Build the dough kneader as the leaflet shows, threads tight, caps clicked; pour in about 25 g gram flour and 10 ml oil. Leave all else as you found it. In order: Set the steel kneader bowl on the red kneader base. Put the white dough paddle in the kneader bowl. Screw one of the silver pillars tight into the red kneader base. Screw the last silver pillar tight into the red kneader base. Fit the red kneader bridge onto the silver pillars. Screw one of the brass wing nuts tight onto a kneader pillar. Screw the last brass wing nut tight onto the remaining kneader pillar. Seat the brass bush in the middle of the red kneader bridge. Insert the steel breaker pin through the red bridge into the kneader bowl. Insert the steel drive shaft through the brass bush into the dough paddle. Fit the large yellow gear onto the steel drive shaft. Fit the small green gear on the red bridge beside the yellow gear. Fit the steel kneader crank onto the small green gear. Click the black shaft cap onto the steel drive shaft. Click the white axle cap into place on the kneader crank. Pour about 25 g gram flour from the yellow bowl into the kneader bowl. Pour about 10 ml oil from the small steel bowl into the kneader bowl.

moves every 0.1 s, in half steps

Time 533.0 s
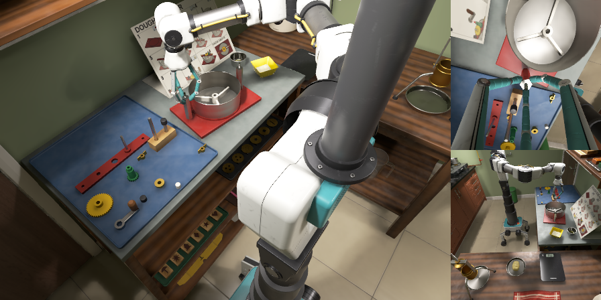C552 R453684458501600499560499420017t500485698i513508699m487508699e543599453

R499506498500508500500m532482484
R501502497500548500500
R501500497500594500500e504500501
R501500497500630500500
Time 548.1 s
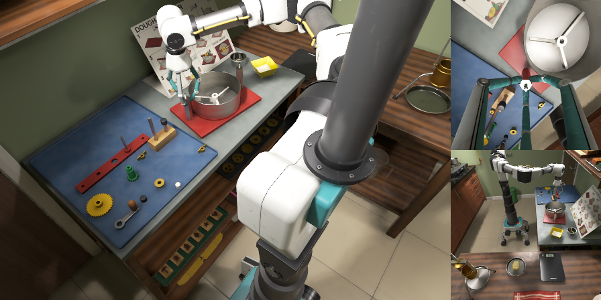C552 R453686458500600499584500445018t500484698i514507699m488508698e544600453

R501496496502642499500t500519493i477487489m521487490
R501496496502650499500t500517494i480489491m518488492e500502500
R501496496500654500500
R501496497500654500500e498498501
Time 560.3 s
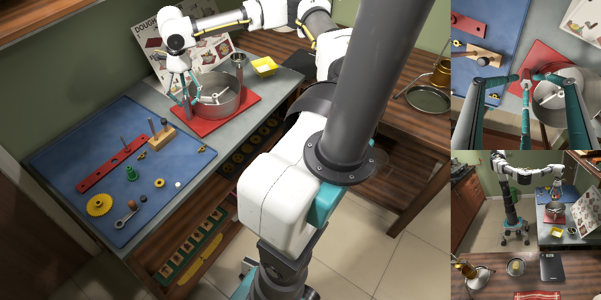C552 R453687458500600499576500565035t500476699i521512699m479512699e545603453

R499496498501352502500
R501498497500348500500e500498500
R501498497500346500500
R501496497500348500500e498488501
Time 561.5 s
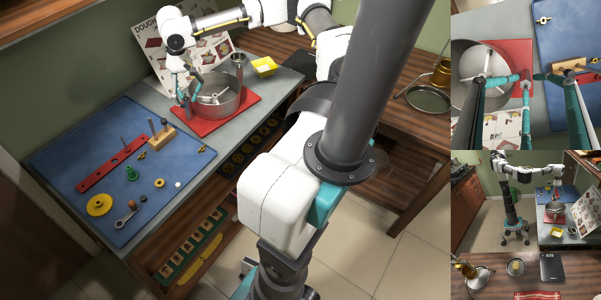C552 R453686458500600500403500474035t500476699i521512699m479512699e544601453

R501498497500348500500
R499498498501346502500e498494501
R501498497501346502500
R501496496501346502500
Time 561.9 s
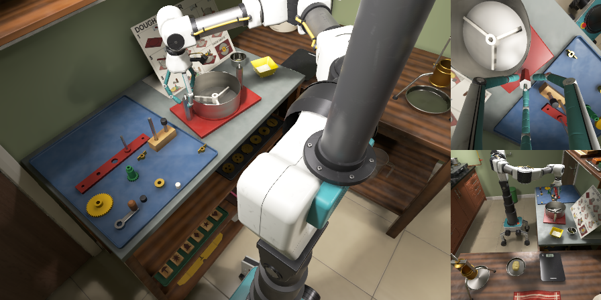C552 R453686458500600499458499409035t500476699i521512699m479512699e544601453

R501496497502348499500e500496500
R501496497502348499500
R499498498502348499500
R499498496500348500500e500496500
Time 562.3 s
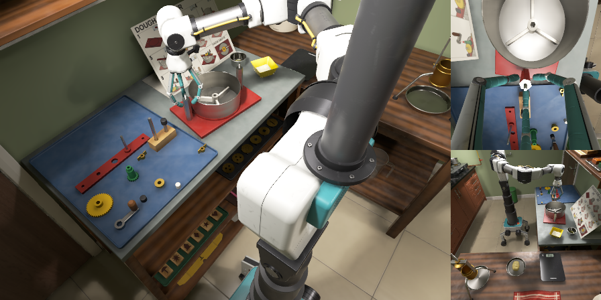C552 R453686458500600500533500405035t500476699i521512699m479512699e544600453

R501498496500354500500
R501496496500396500500
R501496496500442500500
hold
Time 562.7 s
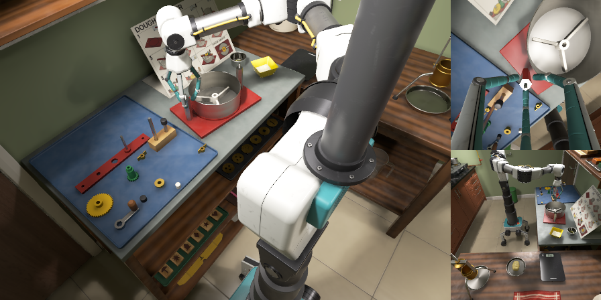C552 R453686458500600500589500455035t500476699i521512699m479512699e544600453

hold
hold
hold
Rt500505500i496497500m504498500
Rt500510500i491494500m509495500
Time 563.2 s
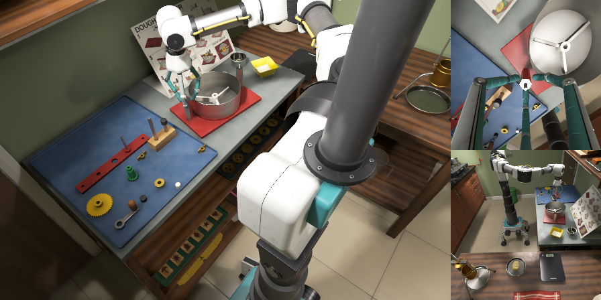C552 R453686458500600500590500457029t500480699i519511699m482511699e544600453

Rt500511500i490494500m510494500
Rt500502499i496498499m504498499
Rt500511495i485492493m513492494
Rt500521491i473484486m525485487
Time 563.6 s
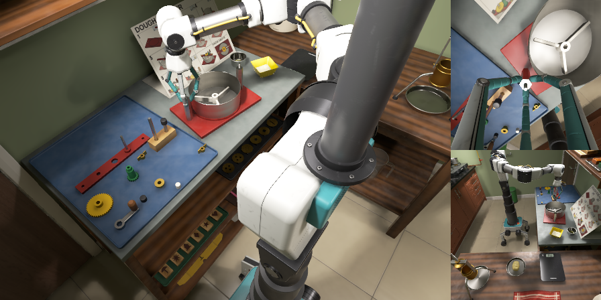C552 R453686458500600500590500457018t500484698i514508699m487507698e544600453

Rt500525490i470482485m529483485
hold
R501496497500524500500t500521492i474485487m524486488
R501496497500568500500t500516495i480488491m518489492
R501496497500610500500e500500500
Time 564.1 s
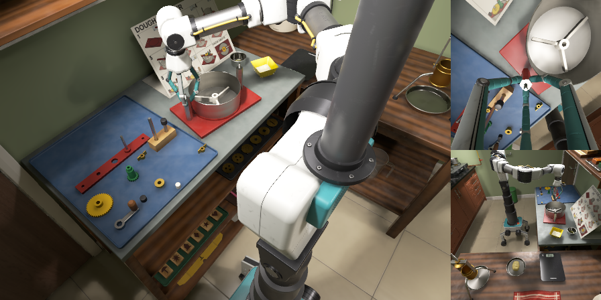C552 R453687458500600500587500451017t500484698i513508698m488507698e544600453

R501496497500634500500
R501496497500642500500t500516494
R501496496500644500500t500517493i479487490m520488490
R501496497502644499500t500516494i480488491m519489491e500506500
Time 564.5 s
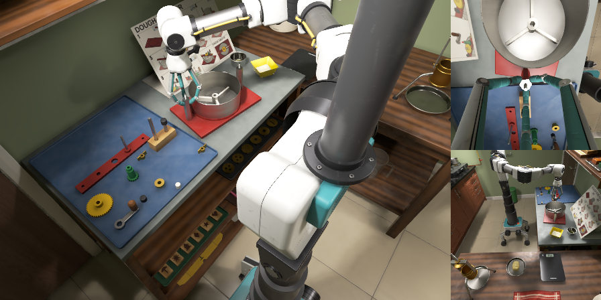C552 R453687458500600499532499405018t500484698i513508698m488507698e544600453

R501496497502644499500m519489492
R501496496500646500500t500517494i479487490m520488491e498498501
R501496496500646500500t500520493i476485488m524486489
R503496497500646500500t500517494i479487490m520488491
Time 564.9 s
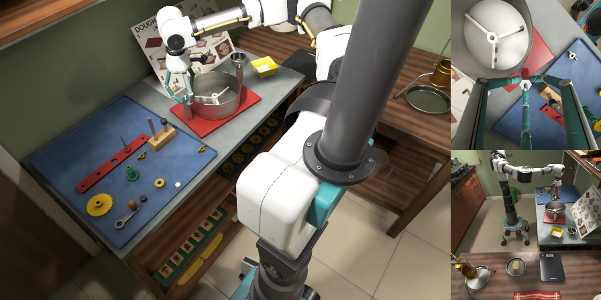C552 R453687458500600500443500418017t500484698i513507698m487507698e545601453

R503496495499644498500t500520493i476485489m524486489
R503496495500644500500t500522492i473483487m527484487e500504500
R503496495500644500500t500523491i472481485m529483485
R503496495500644500500t500523491
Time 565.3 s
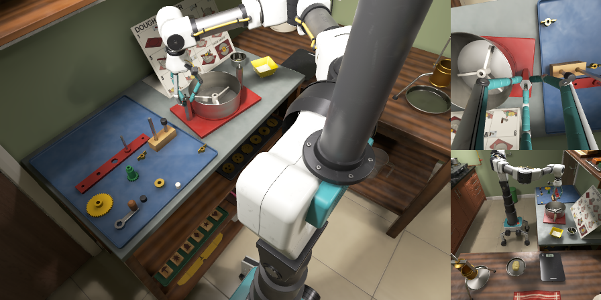C552 R453687458500600500403500477017t500485698i513508698m487507698e545601453

R503496495500644500500e500504500
R501496496498644501500
R500496494500644500500
R500496494500644500500e502506499
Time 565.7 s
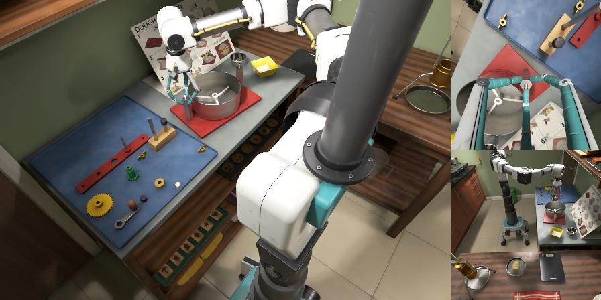C552 R453687458500600500423500564017t500485697i513508698m488508698e545602453

R500496494500644500500
R500496494500644500500i471481485m528482486
R500496494498646501500e500504500
R500496494498640501500
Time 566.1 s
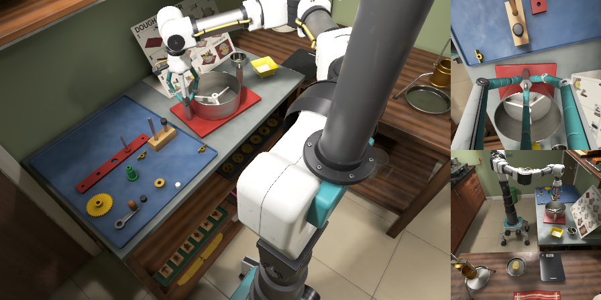C552 R453687458500600500495500600017t500485697i514507698m488508698e545603453

R500496494500628500500
R498496494500612500500i468484484m525480486
R496496495500594500500i465487485m521477487e502504499
R495496497500570500500t500522492i463490485m518475488
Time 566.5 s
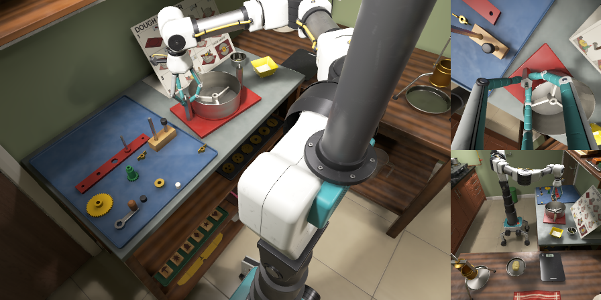C552 R454687458500600500559500581018t500485697i518502698m494511697e545604453

R495496497500542500500i462492485m516474488
hold
R496496499i461494484m515472488
hold
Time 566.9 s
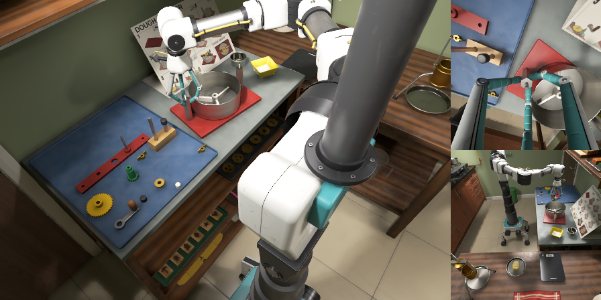C552 R454687458500600499572500569018t500485697i518502698m494511697e545604453

Rt501522492i460495484m514471488
hold
Rt501522492i459496484m514469488
Rt501517494i472491489m515482491
R496494499t500506498i489499497m504492497
Rt500499500i501500500m499500500
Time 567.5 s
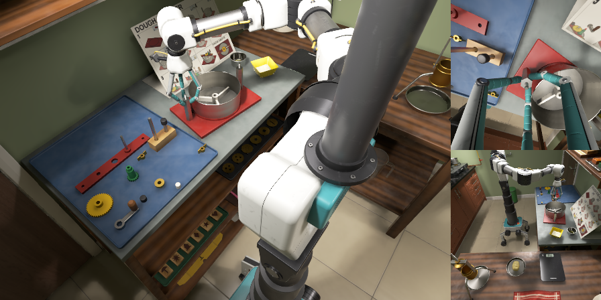C552 R454687458500600499572500569019t500485697i519503698m493511697e545604453

R496492499t500499500i501501500m499500500
R497490499t500499500i501501500m499500500
R499478496t500498500i502501500m499500500
R499462496t500494500i504504500m493501500
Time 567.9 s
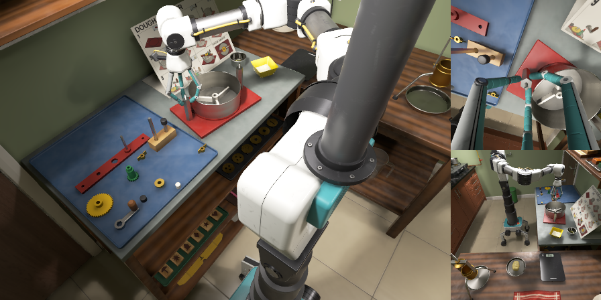C552 R453686458500600499572500569024t500482698i520504698m490513698e545604453

R499442496t500486501i508509501m483504501
R497428499500498500500t500483501i511512501m478507501
R485430500500492500500t500483501i513512501m481507501
R468442504500482500500e466476498
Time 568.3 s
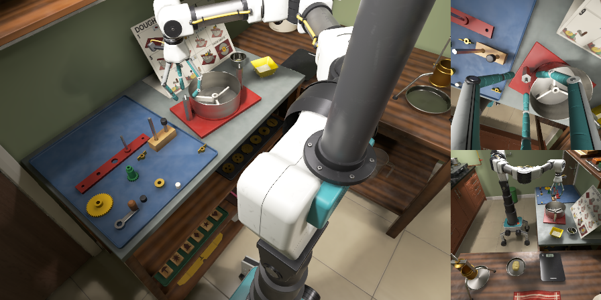C552 R453677458500600500572500569056t500465699i530515699m470518699e545600453

R434472510500466500500m496502500e431488493
R404500514499450498500e398498484
R378518507499438498500e372508473
R367522491499430498500e360510462
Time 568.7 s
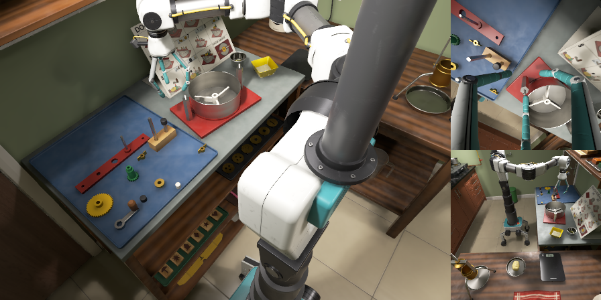C552 R439674460501600499553501585072t500457699i537521700m464521699e530599451

R368516466500426500500e364510455
R373506444501426502500e375506449
R380502427499428503500e379506444
R384498419499430503500i500501500e381506437
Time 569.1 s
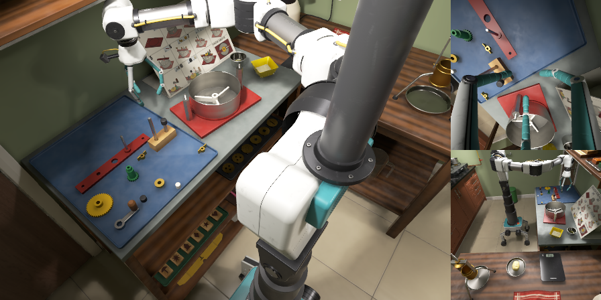C552 R418676454502600498513502599072t500457699i537521700m464521699e508599443

R386500412498430501500e382504426
R390504409498428501500e386508417
R404518400498426501500e396512417
R420534391498424501500e419524423
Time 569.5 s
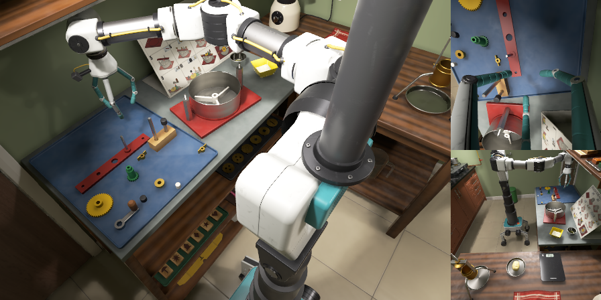C552 R401677441503600497478503597072t500457699i536521700m464521699e489600430

R443552386499424503500e440528441
R462566386497426503500
R479576393497432503500
R489578405496442501500
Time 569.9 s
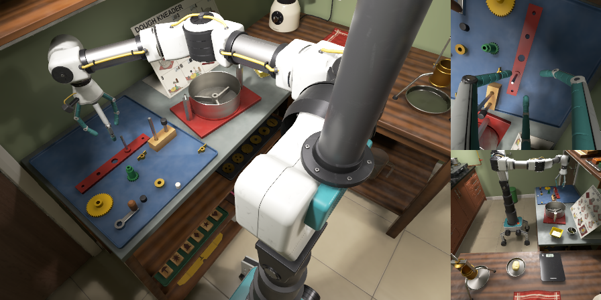C552 R391686423504600497439504579072t500457699i536521700m464521699e480606421

R494570433498460501500
R498554461
R500534485
R500516494
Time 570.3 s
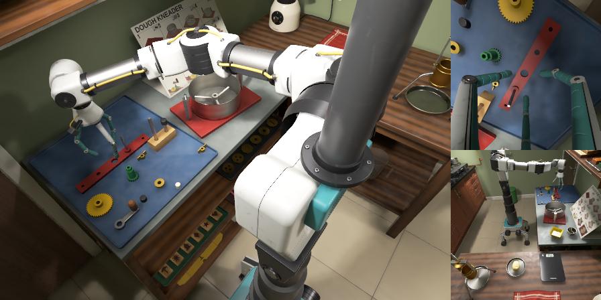C552 R390697412504600497423505563072t500457699i536521700m464521699e479611418

hold
hold
R501498497
hold
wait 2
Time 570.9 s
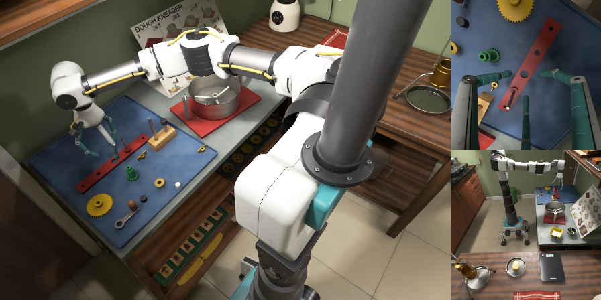C552 R390699412504600497423505563072t500457699i536521700m464521699e479612418

R501510496
R503524495
R503544495
R501552497
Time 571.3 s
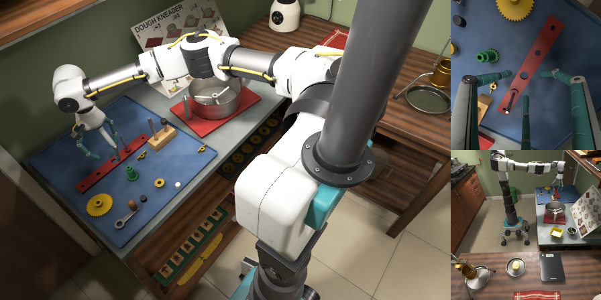C552 R390702412504600497423505563072t500457699i536521700m464521699e478614417

R501550497
R501540497
R501522497
hold
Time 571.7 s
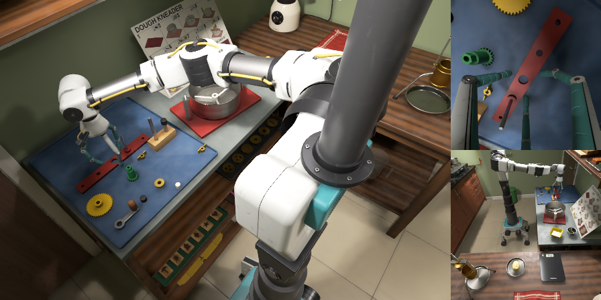C552 R390709412504600496423505563072t500457699i536521700m464521699e478618415

hold
hold
hold
Rt500516501
Rt500515501
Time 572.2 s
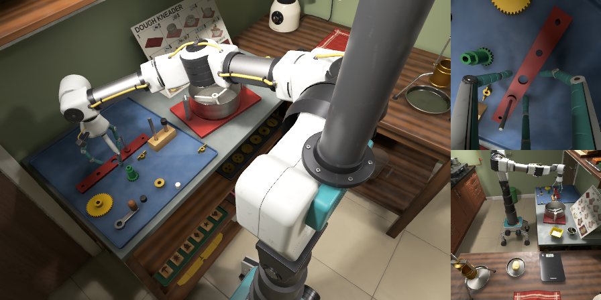C552 R390710412503600497423505563071t500458699i536521699m463521699e478618415

Rt500516501
Rt500517499
Rt500517499
Rt500517498i501498500m500498500
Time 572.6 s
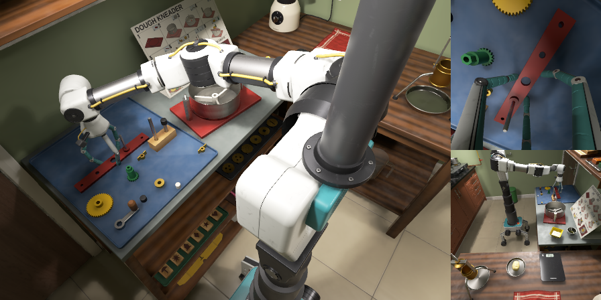C552 R390710412503600497423505563062t500475702i536523699m463523699e478618415

Rt500514498i500495500m500495500
hold
hold
R503508497504500505500e506498511
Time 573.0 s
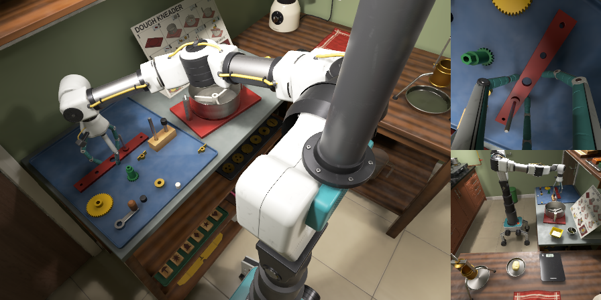C552 R390709412504600497423505563062t500478702i537525700m463526699e478618415

R503512497506500506500
R502512499503500501500
R500512500496500495500
R500510500496500495500
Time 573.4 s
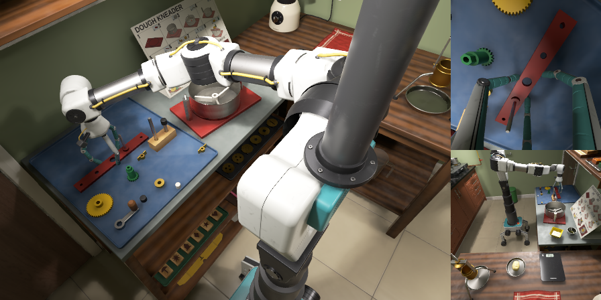C552 R390709412502600498423503563062t500478702i537526700m463526699e478617415

R501502497500500500500
R503490497503500503500
R504474501
R511450515
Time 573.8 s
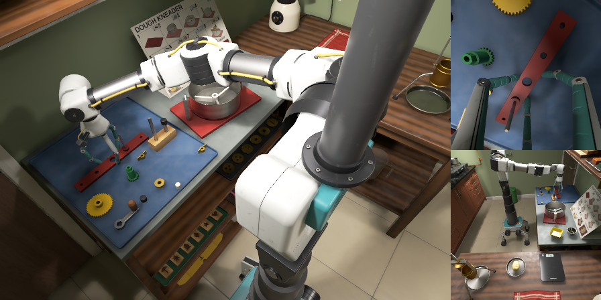C552 R390709412503600497423504563062t500478702i537526700m463526699e478617416

R520428538501502502500
R533416565500504500500
R542414587500506500500e543454556
R550414599499506498500e549450556
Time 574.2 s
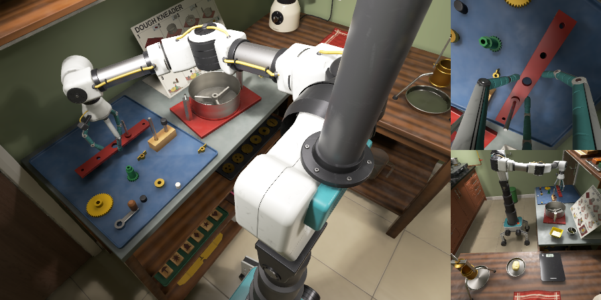C552 R394697421503600497424504564062t500478703i537526700m463526699e484611424

R554416605500506500500e551454555
R563422602499506498500e559460553
R573428599500506500500e566464557
R586438592499506498500e579472557
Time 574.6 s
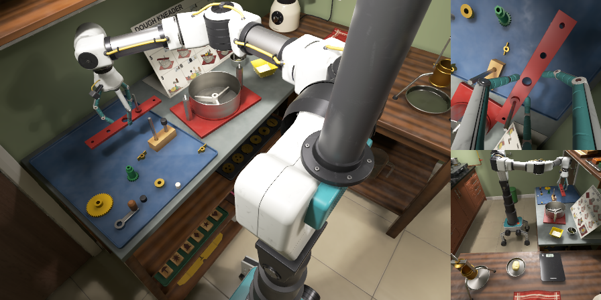C552 R404685439502600497426504567062t500478703i537526700m463526699e495603434

R597446587500506500500e588474560
R609454579499506498500e598480557
R617462572499506498500e607482554
R623468564499506498500e616486549
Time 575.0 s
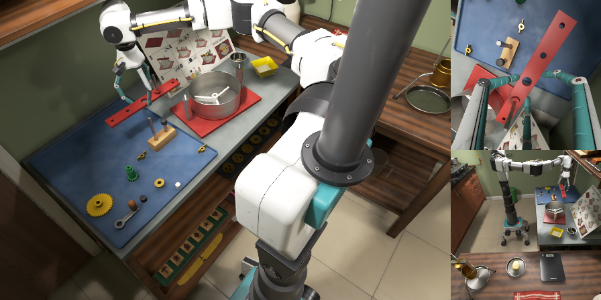C552 R419678452502600497428504569062t500478703i537526700m463526699e511599445

R626474559e616490543
R629478556499506498500e616492537
R629478556e620492529
R629478556499506498500e616492522
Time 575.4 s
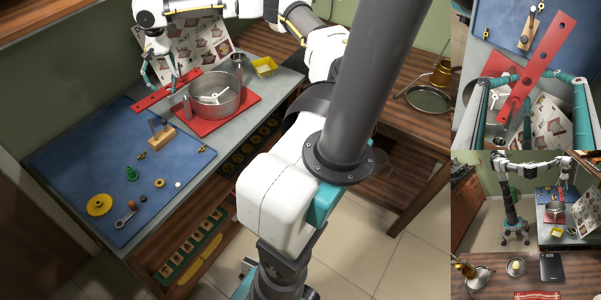C552 R442674464503600496431504572062t500478703i537526700m463526699e532598451

R627476556500506500500e616494516
R627476556500506500500e610494509
R626478555499506498500e608494504
R617480551e596494499
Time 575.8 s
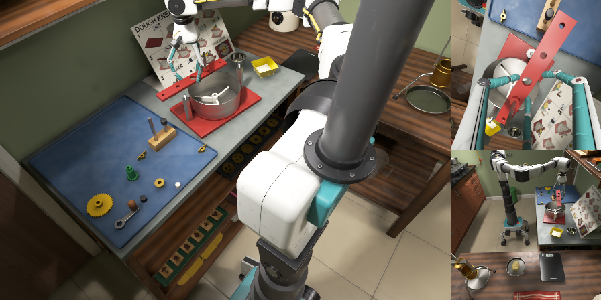C552 R464671474502600496433504574062t500478703i537526700m463526699e551596453

R602486543499504498500e583494497
R570498530e555502495
R540512515
R516516505
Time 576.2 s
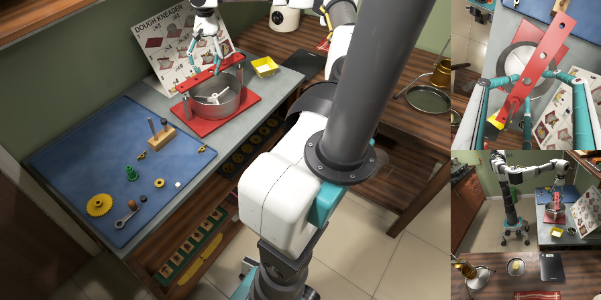C552 R477670480502600496434505575062t500478703i537526700m463526699e563596453

R506516498501502497500
R501506497
R501500496
R501498496
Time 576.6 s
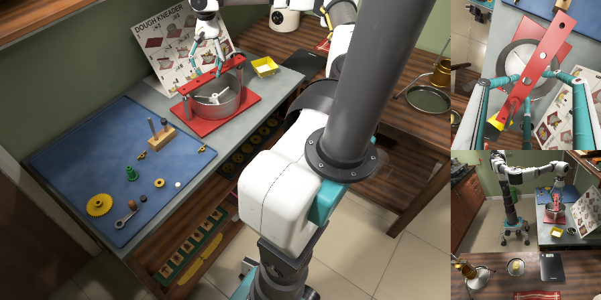C552 R478673481503600496435505576062t500478703i537526700m463526699e563597453

hold
hold
hold
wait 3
R499498496496500501500
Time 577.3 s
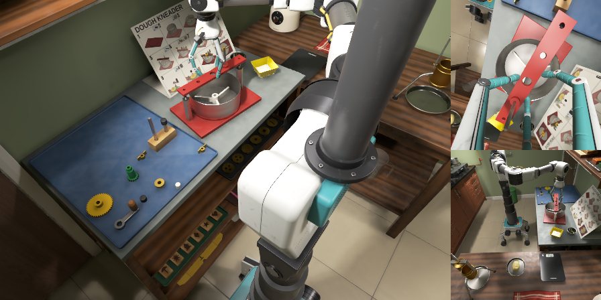C552 R478673480504600496435505576062t500478703i537526700m463526699e563597453

R500500494492500502500
R500502494
R501502496
hold
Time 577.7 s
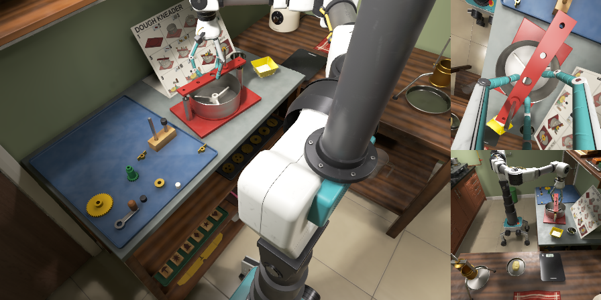C552 R478674480503600492435507575062t500478703i537526700m463526699e563597453

R501500497
hold
R499500498
R497498497
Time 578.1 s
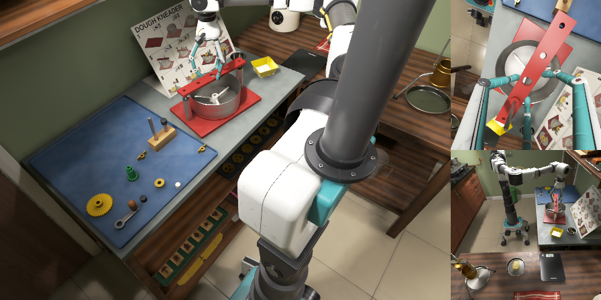C552 R478675480503600492435507575062t500478703i537526700m463526699e563598453

R496498495
R498498492
R502498493
R505500494
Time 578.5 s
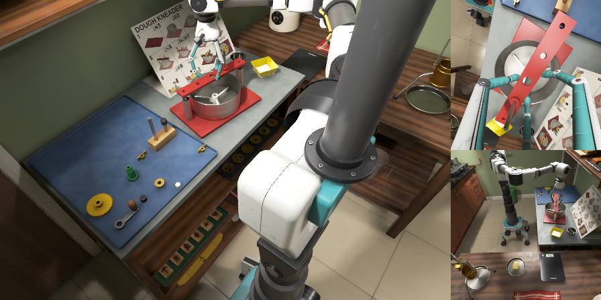C552 R478676480503600493435507576062t500478703i536526700m463526699e562598453

hold
R504498499
R502498499
R500498500
